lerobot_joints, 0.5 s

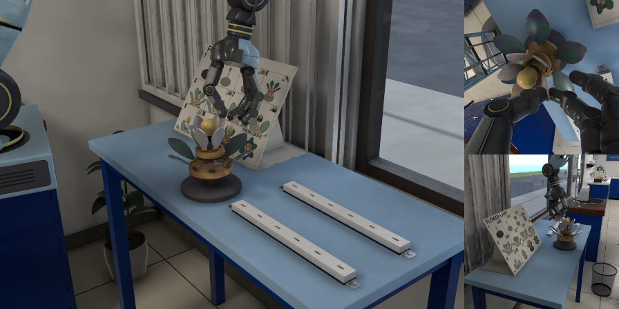R joints -13 24 -14 110 0 62 14, 585 -11 211, -28 -10 -96, 93 -27 -25, 0, tips 0 -3 173, 30 51 178, 0 19 176, -30 51 178. Torso joints 505. Base. Camera 133 -1178 640, 34 85 -40, 92 -38 -3
{"j1.pos": -12.7, "j2.pos": 24.3, "j3.pos": -13.9, "j4.pos": 110.2, "j5.pos": -0.1, "j6.pos": 62.4, "j7.pos": 14.5, "grip.pos": 0, "thumb_x.pos": 0.0, "thumb_y.pos": -2.6, "thumb_z.pos": 173.2, "index_x.pos": 30.3, "index_y.pos": 50.8, "index_z.pos": 178.3, "middle_x.pos": 0.0, "middle_y.pos": 18.6, "middle_z.pos": 176.3, "ring_x.pos": -30.3, "ring_y.pos": 50.6, "ring_z.pos": 178.1, "t1.pos": 505.3, "forward.pos": 0.0, "left.pos": 0.0, "turn_left.pos": 0.0}

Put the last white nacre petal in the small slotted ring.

{"j1.pos": -12.6, "j2.pos": 24.5, "j3.pos": -13.8, "j4.pos": 110.6, "j5.pos": 0.1, "j6.pos": 61.8, "j7.pos": 14.3, "grip.pos": 0, "thumb_x.pos": 0.0, "thumb_y.pos": 1.2, "thumb_z.pos": 171.6, "index_x.pos": 30.3, "index_y.pos": 51.1, "index_z.pos": 178.6, "middle_x.pos": 0.0, "middle_y.pos": 9.4, "middle_z.pos": 172.8, "ring_x.pos": -30.3, "ring_y.pos": 50.6, "ring_z.pos": 178.7, "t1.pos": 505.3, "forward.pos": 0.1, "left.pos": 0.1, "turn_left.pos": 0.0}
